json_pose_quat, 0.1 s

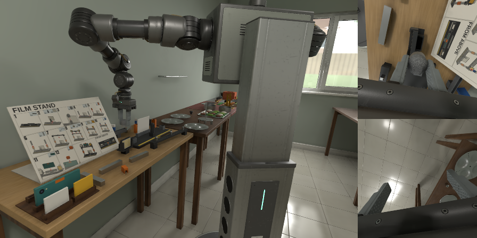R 543 -250 369, 0 0 -100, 0 100 0, 110. L 237 530 158, 0 0 -100, 55 83 0, 34. Camera -754 396 417, 96 -14 -23, -13 -99 4
{"right": {"position": [0.543, -0.250, 0.369], "rotation": [0.000, 0.000, -1.000, 0.000], "gripper": 0.110}, "left": {"position": [0.237, 0.530, 0.158], "rotation": [0.000, -0.288, -0.958, -0.002], "gripper": 0.034}}

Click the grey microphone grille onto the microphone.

{"right": {"position": [0.544, -0.250, 0.369]}, "left": {"position": [0.285, 0.499, 0.162], "rotation": [0.001, -0.288, -0.958, -0.002], "gripper": 0.024}}
